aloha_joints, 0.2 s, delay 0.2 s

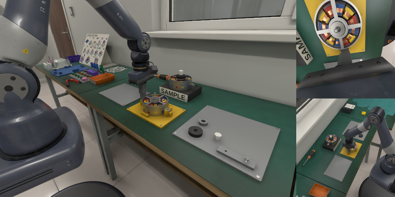R joints -9 36 101 0 42 -102, 451 66 52, 0 0 -100, -93 -36 0, 0. Torso joints 428. Base. Camera 174 -464 343, 44 78 -45, 85 -52 -6
[-0.166, 0.636, 1.767, 0.002, 0.741, -1.778, 0.00, 0.428, 0.000, 0.000, 0.000]

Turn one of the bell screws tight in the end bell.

[-0.179, 0.643, 1.765, 0.002, 0.735, -0.942, 0.00, 0.428, 0.000, 0.000, 0.000]
